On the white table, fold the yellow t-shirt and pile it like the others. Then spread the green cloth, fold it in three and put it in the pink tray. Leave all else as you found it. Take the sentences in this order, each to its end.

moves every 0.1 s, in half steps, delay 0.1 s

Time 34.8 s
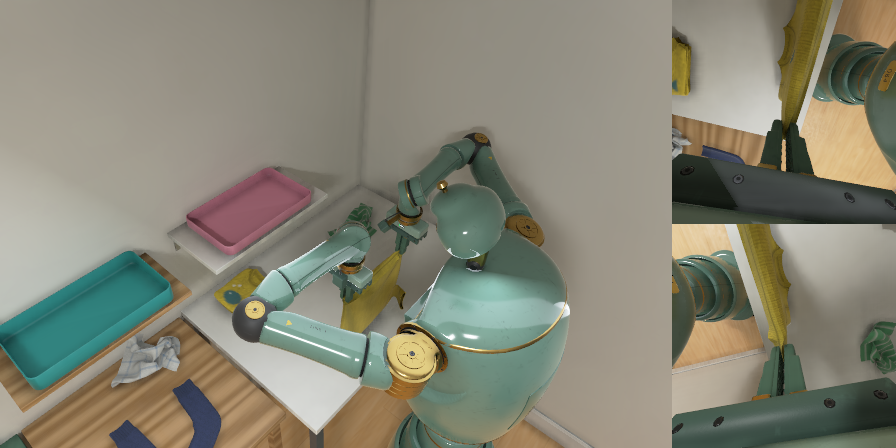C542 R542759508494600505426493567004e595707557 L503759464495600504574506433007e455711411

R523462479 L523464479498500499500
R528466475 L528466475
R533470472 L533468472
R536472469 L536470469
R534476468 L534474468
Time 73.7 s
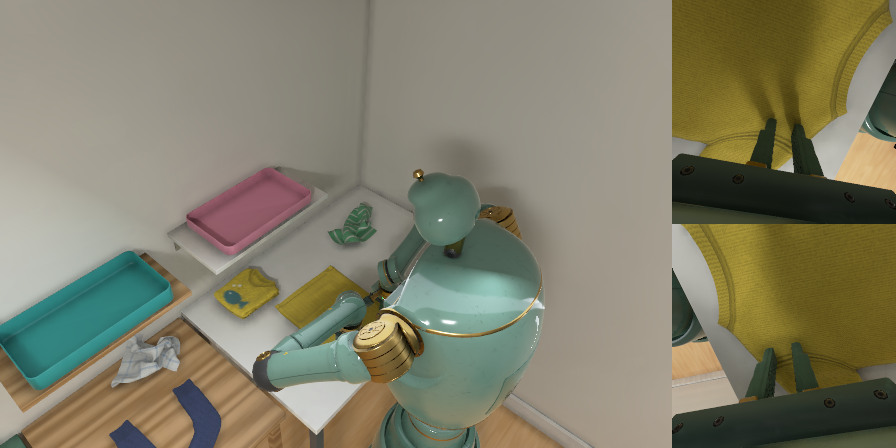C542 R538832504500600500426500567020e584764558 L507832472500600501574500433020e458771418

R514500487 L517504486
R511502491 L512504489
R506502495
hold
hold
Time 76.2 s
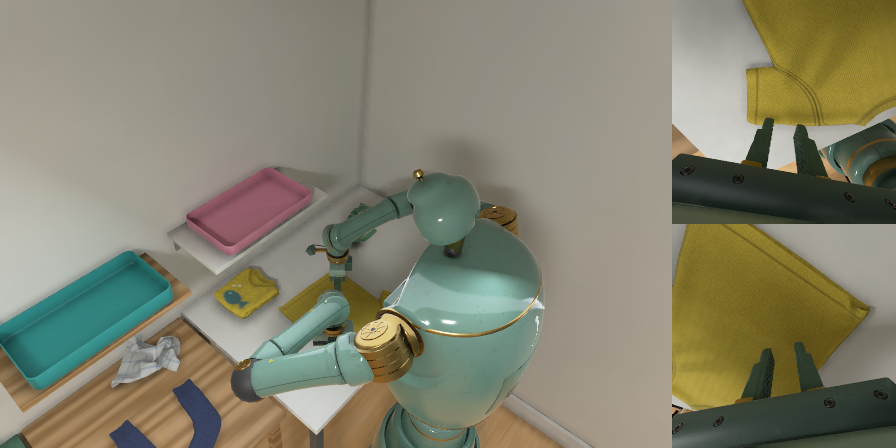C542 R497818526500600500506500600026e562751555 L494819461499600500599500511026e449759404

R445502495503532505500 L484500489500472500500
R443504490503532505503 L487502488498472499503
R442504485501532502500 L487502488498472499500
R441504481501530502500 L486502490500472500500
R440506478501530502500 L486502490500472500500
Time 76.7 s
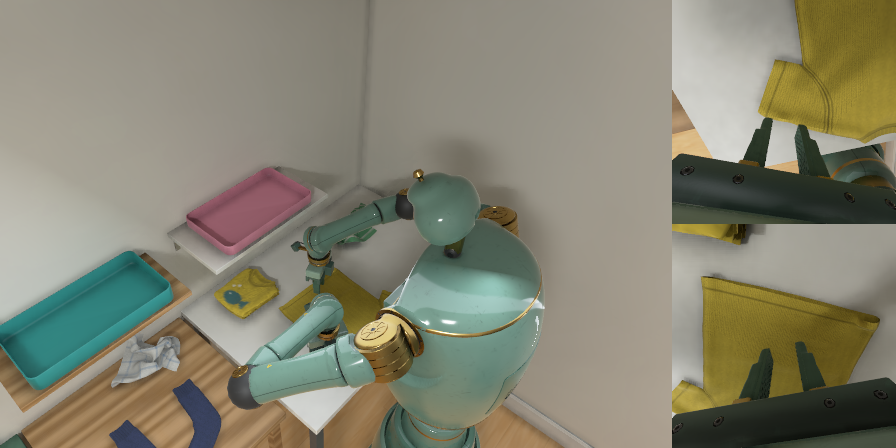C542 R483818525499600501533500595029e550751547 L490819458500600500594501534029e448757400

R439506474503532503500 L487504488500472500500e503504476
R438508470503532505500 L486506490500472500500
R437510467503532505500 L486506490500472500500
R435514465501532504500 L486508490500472500500
R442512464501528502500 L488508490500474500500
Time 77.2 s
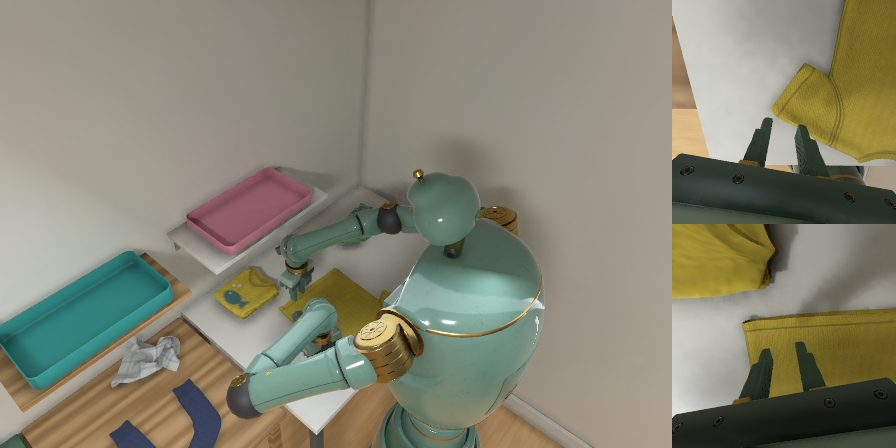C542 R467820518497600502559500581029e536751529 L486821455500600500581500558029e448758394

R465506477501516502500 L493504494500484500500
R488502490501506502500 L499500498
hold
hold
R499510498504500501500 L500512500502500499500
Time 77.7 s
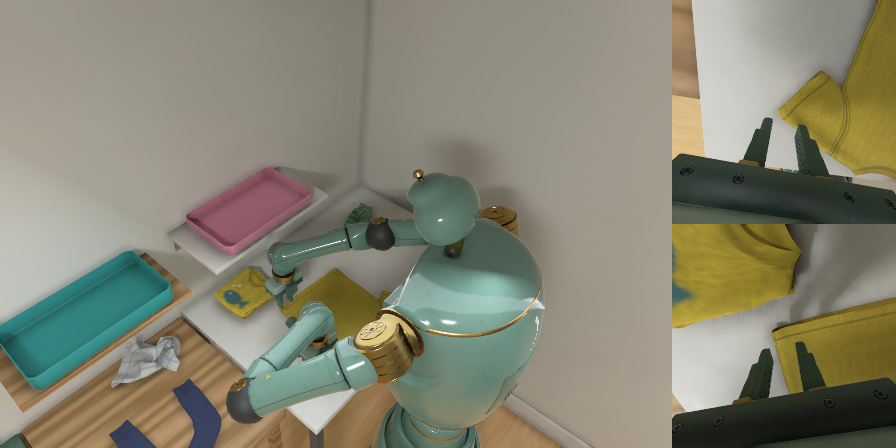C542 R457823513497600503572500569029e529750515 L484822454500600499572500570029e449757392

R499520498506500500500 L498524501505500497500
R499526498507500498500 L497530503506502495500
R499524498 L496528505
R501516498504500499500 L497528503503500497500
R502508501 L497526503506500495500
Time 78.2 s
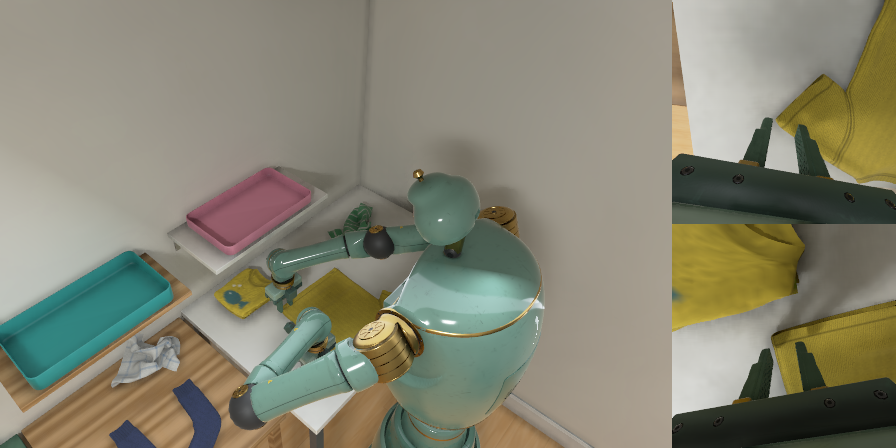C542 R456828512498600507572497569029e527751506 L483828455503600502572497569029e450760390

L498516501
hold
hold
hold
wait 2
R502500499 L502502501
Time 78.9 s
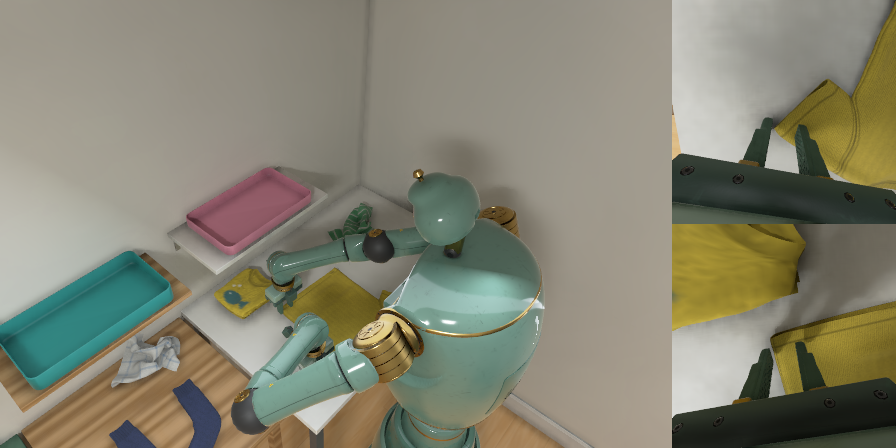C542 R457829512498600509572496569029e527752504 L483832455505600505572493569029e451762388

R502502499
R502504501 L502504501
R500504500 L500504500
R500504500 L501504498
R502502501
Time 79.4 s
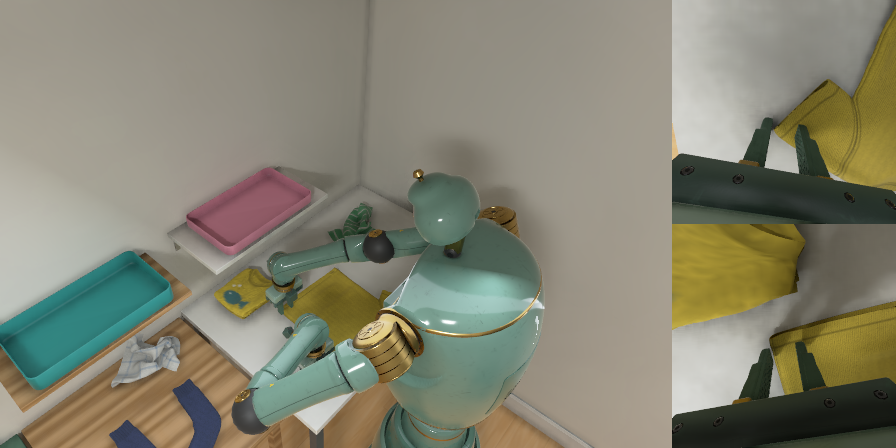C542 R457830512498600509572496569029e527752504 L483832455505600505572493569029e451762388

L500502500
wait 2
R500500500
R502502501
R502504501
R500504500 L502504501
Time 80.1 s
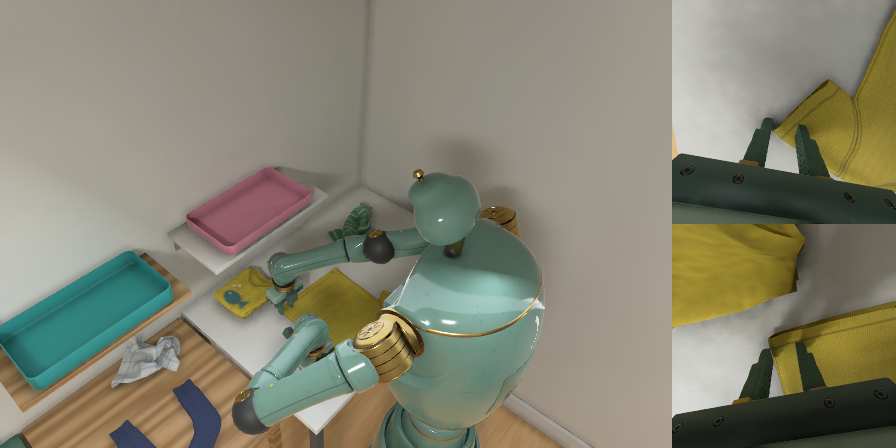C542 R457831512498600509572496569029e527752504 L483833455505600505572494569029e452762388

R500502500
hold
R500500500
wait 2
R502500501
R502502501 L500502500
R502504501
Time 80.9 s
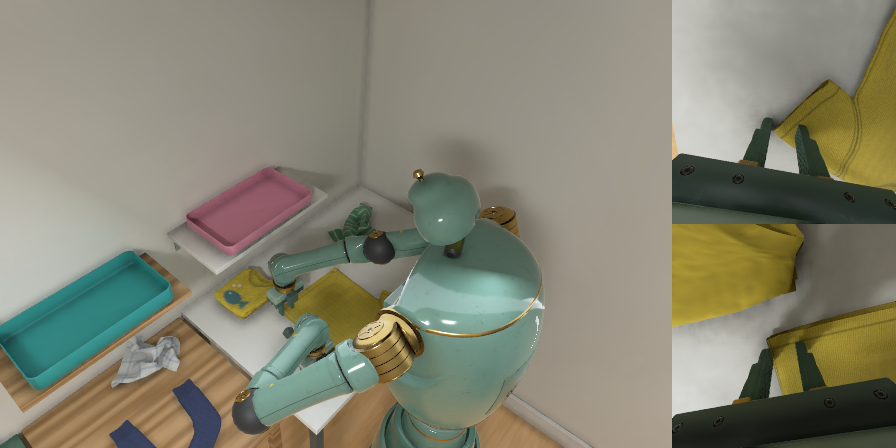C542 R457831512498600509572496569029e527753503 L483833455504600504572494569029e452762388

hold
R500502500 L500504500
hold
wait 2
R502500501 L504504501
R503500503 L507504504 B501503500
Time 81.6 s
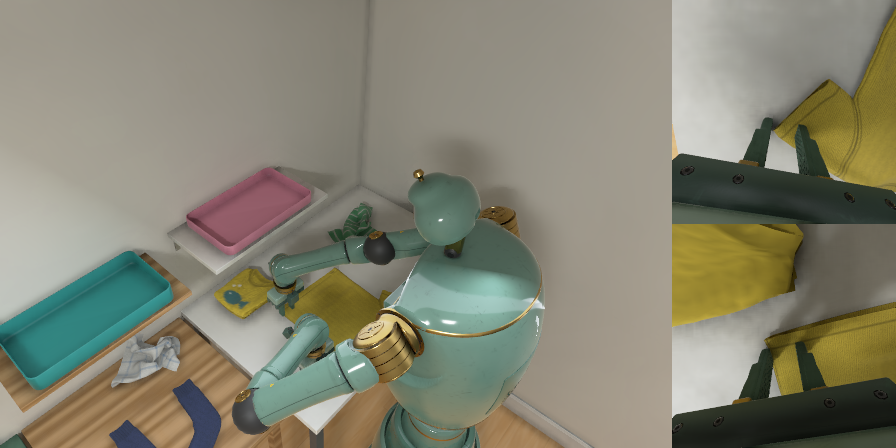C542 R458832512497600509572496569029e527753503 L483833455505600504572494569029e451762388

R509500505 L513504506 B502506500
R512502508 L516504509 B503508500
R518500511 L520504510 B503509500
R520500510 L520504510 B503509500
R518500509 L520504510 B504509500
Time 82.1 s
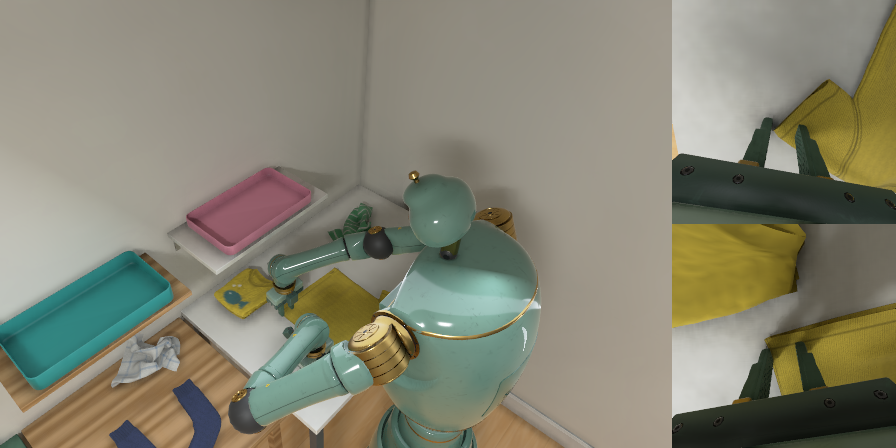C542 R457832512498600509572495569029e527755512 L483833455504600504572494569029e449764389

R516500509 L518504509 B503509500
R513500506 L512504508 B502507500
L508504502
R502500501 L504504501
hold
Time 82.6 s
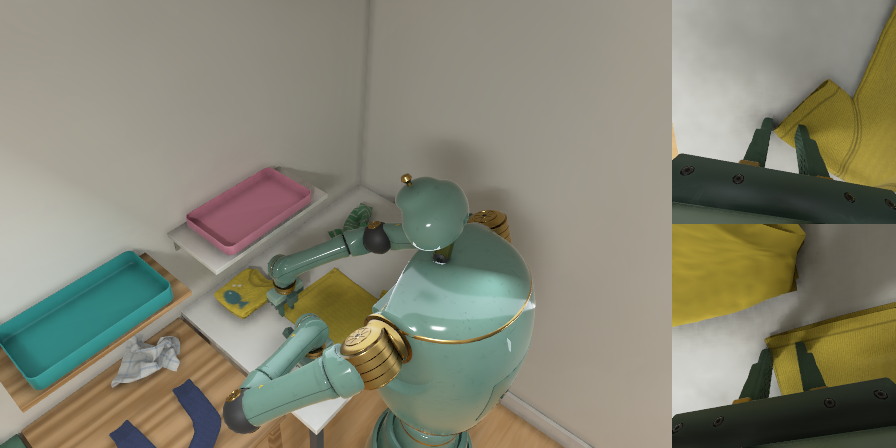C542 R457832512498600509572496569029e527756517 L483833455504600505572494569029e446765390

hold
hold
hold
R498498499 L500500500500500500500
R496496499502500499500
R497496497
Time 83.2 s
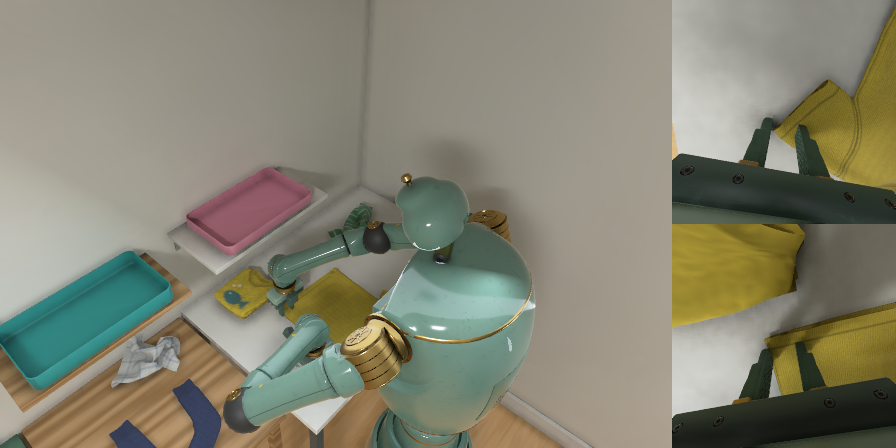C542 R457832512498600509572496569029e527756517 L483833455504600504572494569029e446765391

R497496497
hold
hold
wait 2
R500502500
R500504500 L502502501
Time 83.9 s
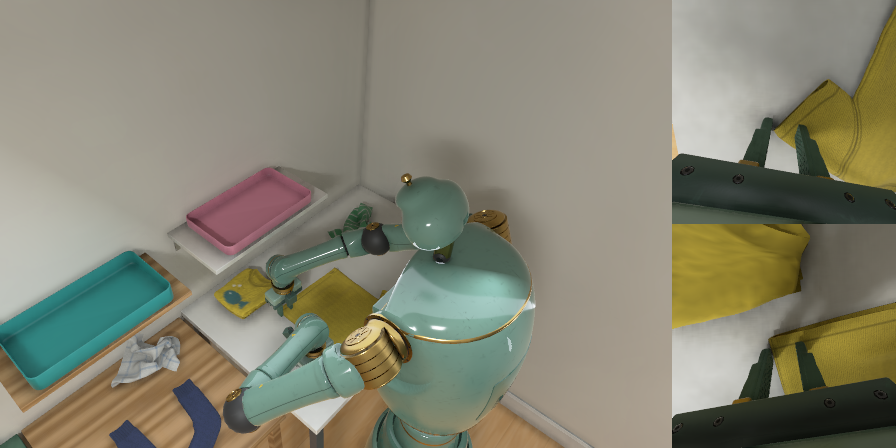C542 R456832512498600510572494569029e526756515 L483833455504600504572494569029e446765391

R502504501 L502504501
R502504501
R500506500
R500506500
hold
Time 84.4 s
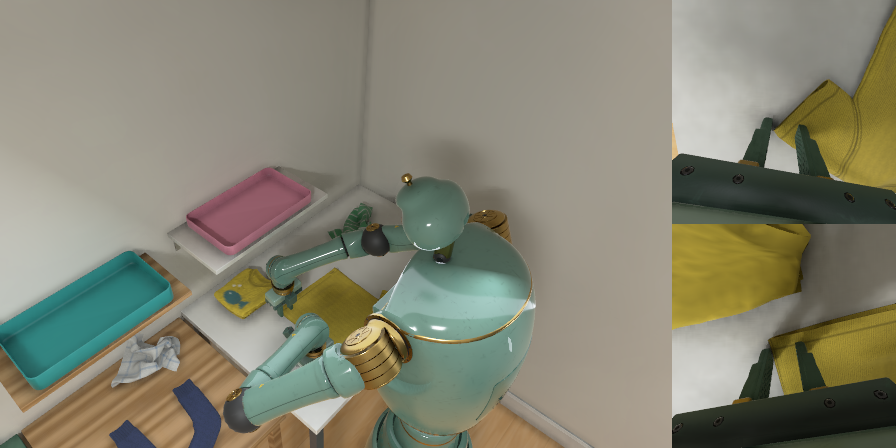C542 R456832512498600510572494569029e526756514 L483833455504600504572494569029e446765391

hold
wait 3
R501504502501502498497 L502502501501500498497
R503504503
R503504503502500499495 L503504503502500499496
R505504506 L505502504
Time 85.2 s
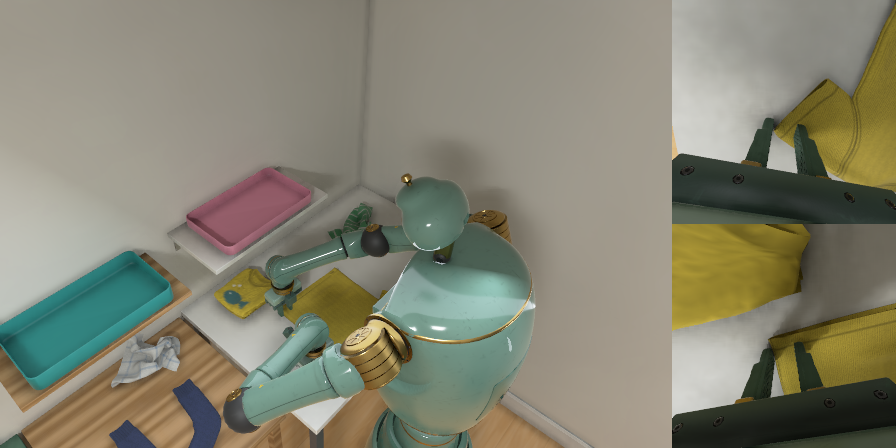C542 R456832512499600510572494569023e526756514 L483833455505600504572494569023e446765391

R505504506502500499496 L505502506502500499495
R507504506 L505504506
R507504504502500499496 L503504503501500498497
R505504506 L505502504501500498500
R505504506501500498496 L505502504502500499495
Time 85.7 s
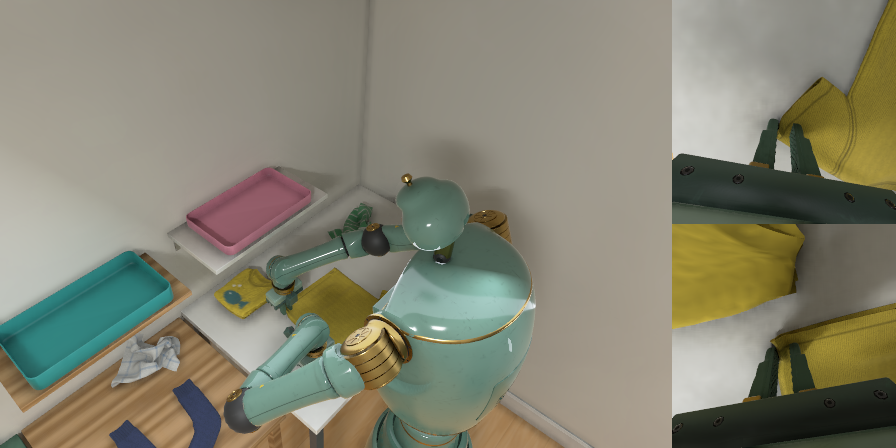C542 R457832513500599511572493569016e526756515 L484833456505600505572492569016e446766391

R505504504 L503502503
R505502504502502499494 L503502503501500498494
R505502504503502497494 L505504504501500498494
R505504504 L503504503
hold
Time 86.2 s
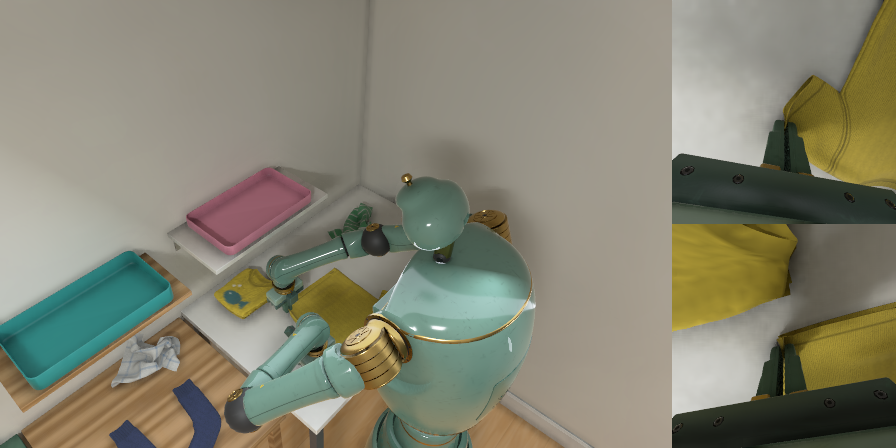C542 R458832514502599513572490568005e526756514 L485833457507600507572490569003e446766391

hold
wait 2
R502500501 L502500499
R502496501 L502494501
R503492503 L507480506
R503488503499498502500 L513464512
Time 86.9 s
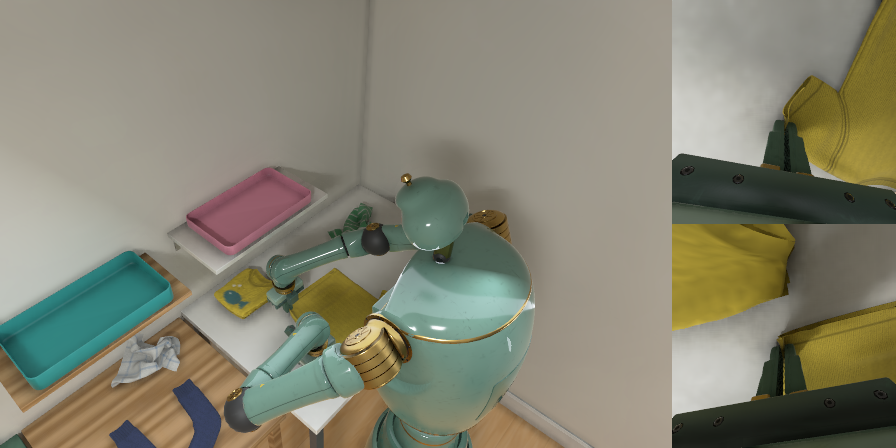C542 R459832514502599513572490568005e526756515 L485832457507600507572490569003e446766391

R505488504 L516458515
R507488506499500502500 L518458516498500501500
R505488506499500502500 L520460518
R507488506499500502500 L522462519
R507488506499500502500 L523464521
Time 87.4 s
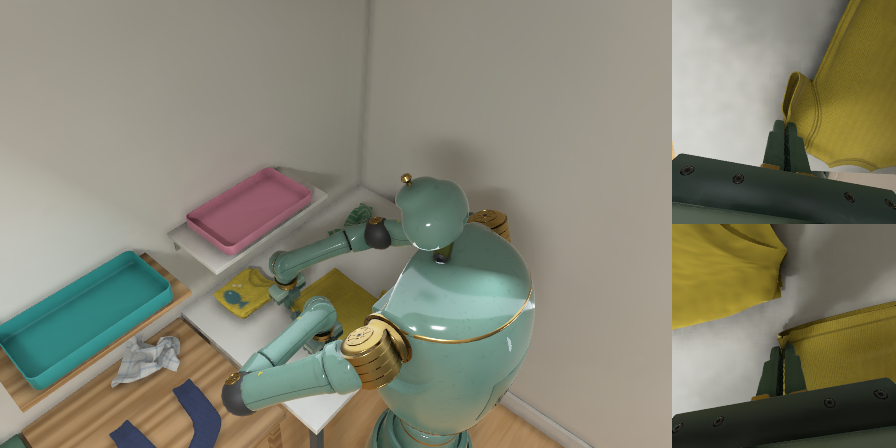C542 R460829515500599512572492569005e528755520 L490821462506600506572492569003e444763399

R507490506499500502500 L523466521498500501500
R507492504499500502500 L524468524
R509492507499500502500 L526472524
R509492507499500502500 L528476525499500502500
R509492507499500502500 L528478525
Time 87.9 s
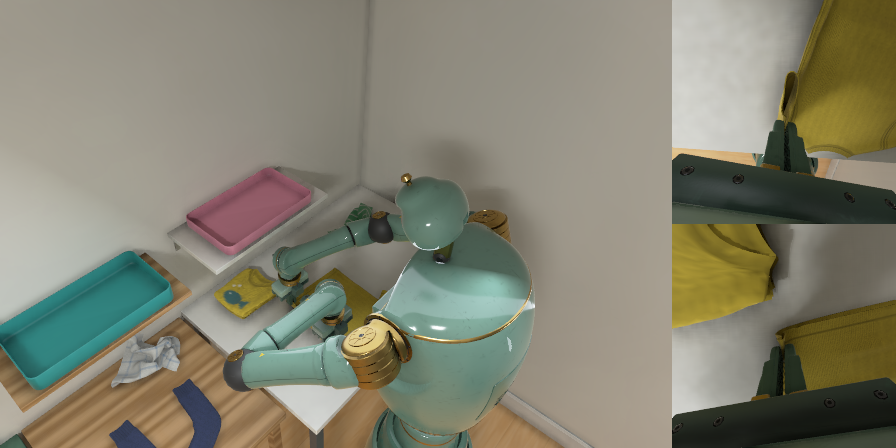C542 R462826517498599512572493569005e531754526 L496812468505600505572493569003e444759411

R509492507499500502500 L530482527
R508494509499500502500 L530486527498500499500
R508496509499500502500 L530490527
R508498509499500502500 L529492529499500502500
R509500507 L531496530499500502500
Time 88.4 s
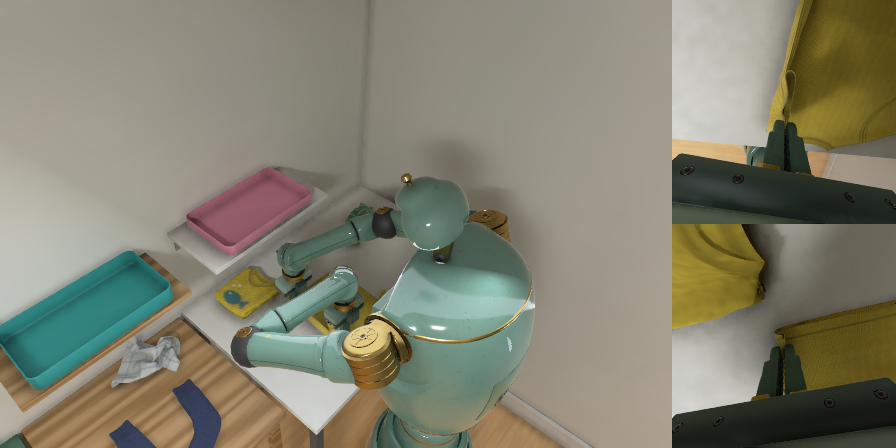C542 R464825519496599512572495569005e534754530 L504809475504600504572494569003e446756425

R509500507 L530502527e524508538
R510500507498500499500 L530506527e525512534
R509502507496500501500 L530508525500500500500e525510534
R509504507 L530512525498500501500e528510533
R509504507498500499500 L528516527
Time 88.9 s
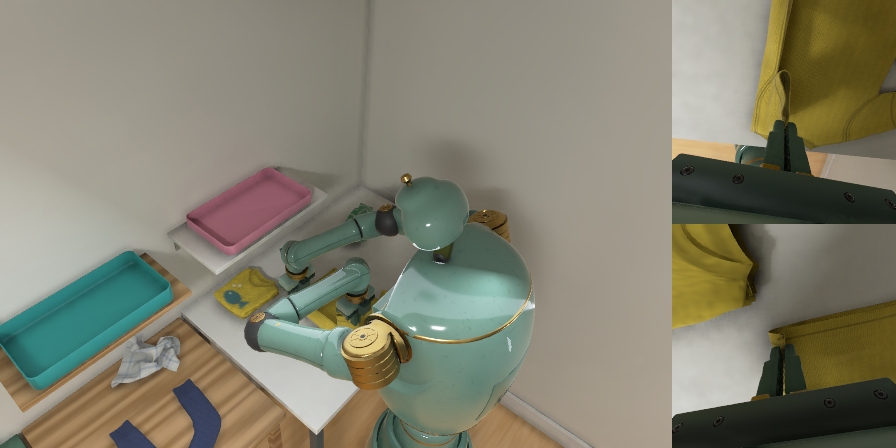C542 R466826521495599510572497569005e536754534 L512810483503600503572496569003e453757436

R509504507498500499500 L526520524
R509506507498500499500 L527524522
R507506506498500499500 L526526524499500502500
R507508506496500499500 L525528522
R507508506 L521530521
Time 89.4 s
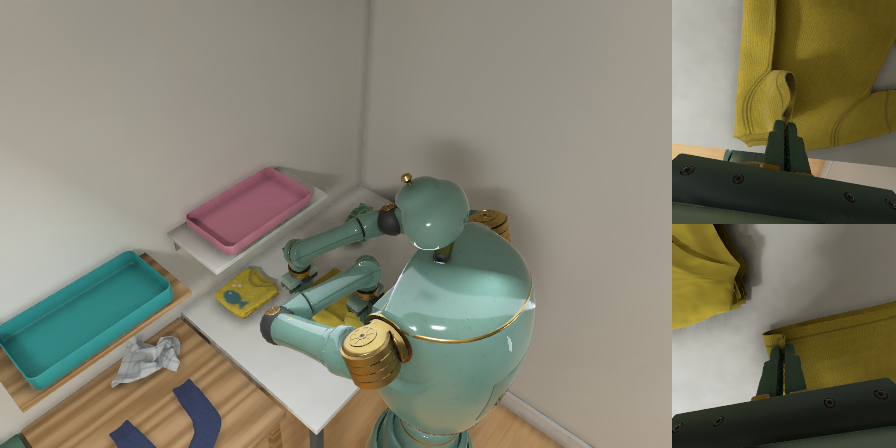C542 R468827523496600508572498569005e538755535 L519817490502600501572498569003e461761444

R507510504498500501500 L522534519500500500500
R505510504498500501500 L520536518499500502500
R505508504 L520536516
R505508504498500499500 L516536515
R505510504 L513536512
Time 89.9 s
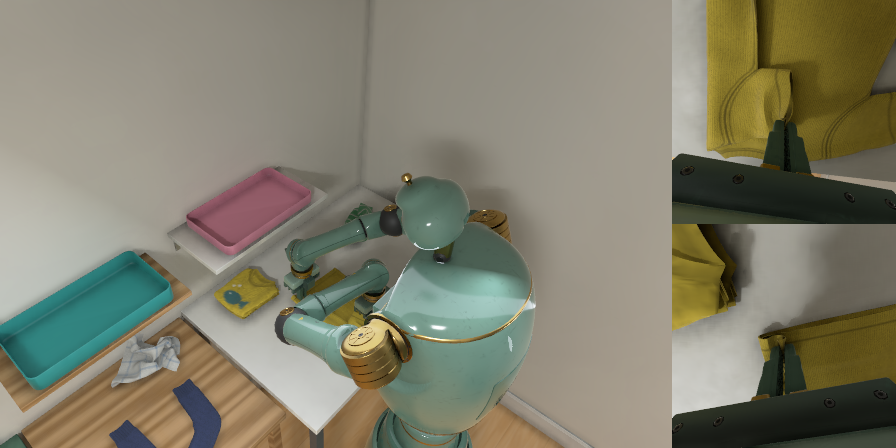C542 R469830525496600506572499569005e540757536 L524826495501600500572499569003e469767447

R504506501498500499500 L509522507499500502500
hold
R500500500
hold
hold
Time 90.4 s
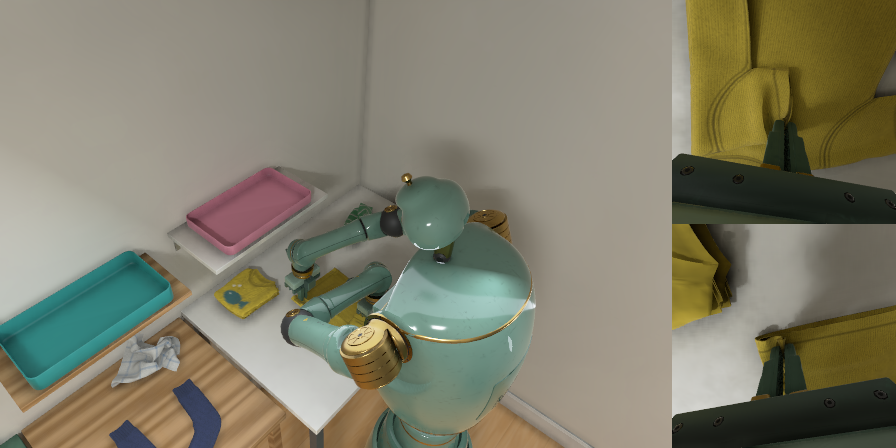C542 R470831525496600504572500569005e540757536 L526830496500600500572500569003e473769448

hold
R503498503500500500509 L505498504500500500511
R509498507500500500521 L509498507500500500523
R512498510 L512498510
R514498510500500500510 L513498512501500498510e513508506
R513498512 L513498512
